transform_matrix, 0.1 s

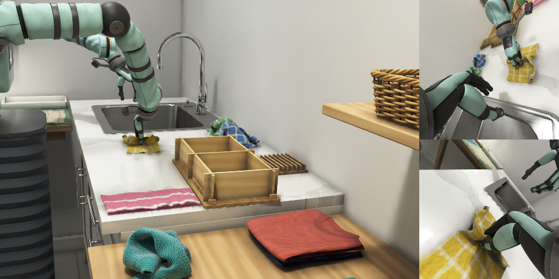R 456 17 17, 0 0 -100, 0 100 0, 1, tips 12 29 105, 17 42 105, 3 42 106. L 452 190 132, 0 0 -100, -76 64 0, 40, tips 13 -12 105, 18 -65 105, 3 -65 106. Base. Camera 167 -1450 443, 33 90 -27, 94 -34 3
right matrix: -1.000 -0.001 0.001 0.456 -0.001 1.000 0.001 0.017 -0.001 0.001 -1.000 0.017; gripper: 0.001; thumb: 0.012 0.029 0.105; index: 0.017 0.042 0.105; middle: 0.003 0.042 0.106
left matrix: -0.645 -0.764 0.002 0.452 -0.764 0.645 -0.003 0.190 0.001 -0.003 -1.000 0.132; gripper: 0.040; thumb: 0.013 -0.012 0.105; index: 0.018 -0.065 0.105; middle: 0.003 -0.065 0.106
base: 0.000 0.000 0.000

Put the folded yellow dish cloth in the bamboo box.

right matrix: -1.000 -0.001 0.001 0.456 -0.001 1.000 0.001 0.017 -0.001 0.001 -1.000 0.029; gripper: 0.000; thumb: 0.014 0.043 0.101; index: 0.017 0.035 0.102; middle: 0.004 0.036 0.103
left matrix: -0.645 -0.764 0.002 0.451 -0.764 0.645 -0.003 0.190 0.001 -0.004 -1.000 0.133; gripper: 0.041
